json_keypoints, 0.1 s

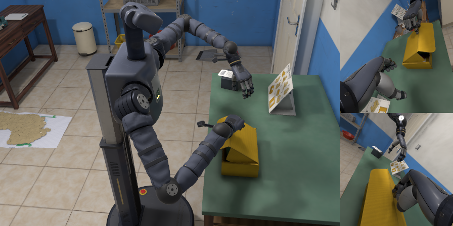R 451 -18 996, 15 39 -91, 33 84 42, 0, tips 21 44 80, 17 47 124, 6 44 74, -10 40 66, -22 39 60. L 487 235 1033, 5 -7 -100, -55 83 -8, 80, tips 15 0 125, 21 -95 125, 4 -94 125, -12 -95 122, -28 -96 107. Base. Camera 382 -1200 1987, -14 79 -60, 99 13 -6
{"right": {"points": [432.2, -65.5, 1104.9, 447.4, -26.6, 992.0, 454.0, -9.7, 1000.4], "thumb": [21.2, 43.9, 80.3], "index": [17.4, 46.6, 124.0], "middle": [6.0, 43.6, 74.5], "ring": [-10.0, 40.4, 66.0], "little": [-22.4, 38.6, 59.8]}, "left": {"points": [481.9, 243.9, 1153.0, 459.8, 277.0, 1029.2, 515.1, 194.0, 1037.6], "thumb": [14.9, 0.5, 124.5], "index": [21.1, -94.7, 125.2], "middle": [3.8, -94.4, 125.3], "ring": [-12.3, -95.1, 121.9], "little": [-27.9, -95.6, 106.8]}, "base": [0.0, 0.0, 0.000]}

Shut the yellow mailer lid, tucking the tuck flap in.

{"right": {"points": [430.6, -69.3, 1113.8, 445.6, -30.3, 1000.8, 452.2, -13.4, 1009.3], "thumb": [21.0, 44.3, 79.8], "index": [17.3, 44.1, 123.1], "middle": [6.0, 43.3, 74.1], "ring": [-10.0, 40.5, 66.0], "little": [-22.1, 38.7, 60.1]}, "left": {"points": [482.0, 243.6, 1153.2, 459.8, 276.8, 1029.4, 515.2, 193.6, 1037.8], "thumb": [15.0, 0.3, 124.5], "index": [21.0, -94.6, 125.2], "middle": [3.9, -94.6, 125.3], "ring": [-12.3, -95.3, 121.9], "little": [-27.9, -95.7, 106.9]}}
